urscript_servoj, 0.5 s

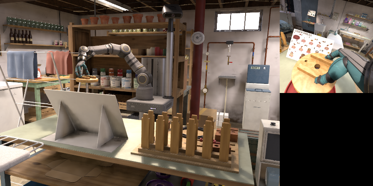R joints 88 34 55 77 19 63 -31, 464 -261 309, 10 51 -86, 99 -15 2, 65, tips 12 2 105, 19 80 107, 5 79 105. Torso joints 584. Base. Camera 1756 636 461, -92 -36 -17, -37 93 1
servoj([1.5423, 0.5954, 0.9624, 1.3462, 0.3231, 1.0981, -0.5340])
rq_move(50)
set_thumb([0.012, 0.002, 0.105])
set_index([0.019, 0.080, 0.107])
set_middle([0.005, 0.079, 0.105])
set_torso([0.584])
set_base([0.000, 0.000, 0.0000])

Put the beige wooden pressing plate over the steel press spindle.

servoj([1.5465, 0.6026, 0.9610, 1.3667, 0.3267, 1.0811, -0.5491])
rq_move(96)
set_thumb([0.014, 0.031, 0.101])
set_index([0.018, 0.072, 0.108])
set_middle([0.005, 0.063, 0.103])
